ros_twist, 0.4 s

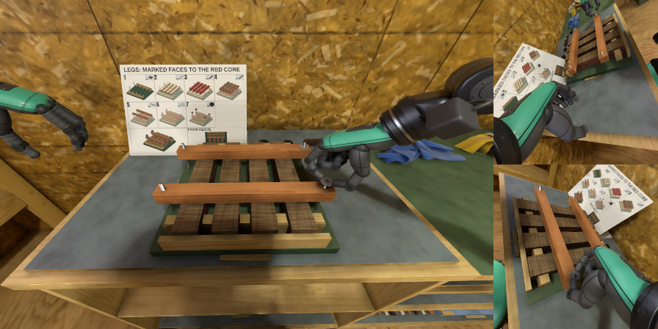R 429 -162 502, -11 7 -99, 69 72 -2, 9, tips 18 30 107, 18 63 108, 6 44 64, -10 42 57, -22 41 52. L 474 390 558, 0 0 -100, -44 90 0, 55, tips 15 -12 124, 21 -82 126, 4 -81 125, -13 -82 122, -28 -84 109. Base. Head 0 26. Camera 191 0 741, 78 0 -63, 0 -100 0

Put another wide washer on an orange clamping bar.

right_twist: {linear: {x: 0.000, y: 0.001, z: -0.023}, angular: {x: 0.00, y: 0.00, z: 0.00}}
right_gripper: {position: 0.000}
right_thumb: {thumb_x: 0.000, thumb_y: 0.000, thumb_z: 0.000}
right_index: {index_x: 0.000, index_y: 0.000, index_z: 0.000}
right_middle: {middle_x: 0.000, middle_y: 0.000, middle_z: 0.000}
right_ring: {ring_x: 0.000, ring_y: 0.000, ring_z: 0.000}
right_little: {little_x: 0.000, little_y: 0.000, little_z: 0.000}
left_twist: {linear: {x: 0.000, y: 0.000, z: 0.000}, angular: {x: 0.00, y: 0.00, z: 0.00}}
left_gripper: {position: 0.055}
left_thumb: {thumb_x: 0.000, thumb_y: 0.000, thumb_z: 0.000}
left_index: {index_x: 0.000, index_y: 0.000, index_z: 0.000}
left_middle: {middle_x: 0.000, middle_y: 0.000, middle_z: 0.000}
left_ring: {ring_x: 0.000, ring_y: 0.000, ring_z: 0.000}
left_little: {little_x: 0.000, little_y: 0.000, little_z: 0.000}
cmd_vel: {linear: {x: 0.000, y: 0.000}, angular: {z: 0.000}}
head: {pan: 0.00, tilt: 0.00}
